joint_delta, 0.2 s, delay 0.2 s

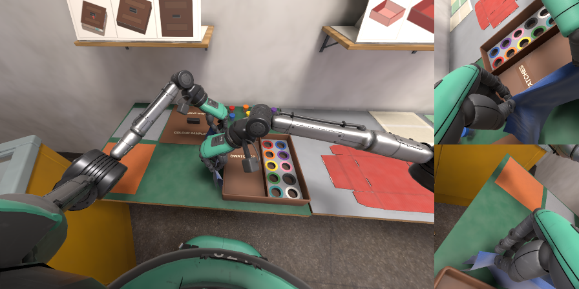R joints 78 34 -88 114 84 -53 -16, 350 61 150, 0 1 -100, -4 100 1, 0, tips 17 35 124, 24 49 125, 5 49 127, -13 47 122, -28 49 109. L joints 48 24 -34 87 71 -88 -49, 511 71 149, 0 0 -100, -8 100 0, 0, tips 20 -51 120, 20 -61 125, 5 -38 120, -12 -48 122, -27 -51 109. Torso joints 272. Base. Head 8 46. Camera 120 11 560, 62 10 -78, 14 -99 -1

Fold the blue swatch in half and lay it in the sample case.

R480576506526524504437500t500519493i496488496m500493496r500500500l500500500 L513450468466468528514500t501473482i500522491m500502498r500500500l500499500 B500500500 E500500
